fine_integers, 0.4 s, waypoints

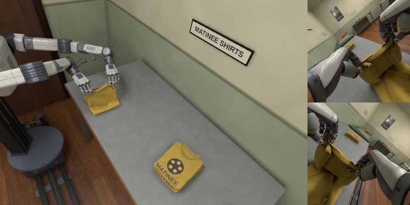R 584 -78 169, 26 -22 -94, 59 -74 33, 3, tips 16 40 122, 21 58 125, 4 59 124, -13 55 122, -27 57 109. L 716 -13 171, 1 -34 -94, -22 92 -34, 3, tips 16 -41 122, 21 -59 125, 4 -59 125, -13 -55 122, -28 -57 110. Base. Camera 806 -1032 1026, 15 69 -71, 99 -14 8
58392,-7815,16916,26705,9503,2501,347,1565,4017,12219,2087,5821,12474,358,5909,12435,-1252,5516,12201,-2720,5705,10929,71600,-1267,17118,3349,-30494,5380,328,1602,-4066,12241,2058,-5906,12511,374,-5880,12463,-1253,-5522,12210,-2801,-5663,10959,0,0,0

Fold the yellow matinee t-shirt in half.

57490,-5817,15983,26967,9560,2464,0,1671,4723,11975,2049,5304,12303,379,5725,12350,-1252,5501,12198,-2715,5702,10930,70641,630,16160,3368,-30503,4998,0,1630,-4883,11931,2030,-5246,12302,396,-5728,12419,-1253,-5508,12206,-2797,-5659,10960,4,-13,2
